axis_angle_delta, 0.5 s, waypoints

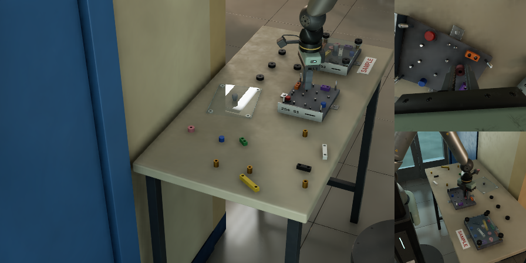R 9 -423 843, 0 0 -100, -87 -49 0, 18. Camera 1689 48 1849, -73 -38 -57, -44 90 -3

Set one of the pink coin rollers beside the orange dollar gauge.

position: 0.0 0.0 -1.4; gripper: 0.0
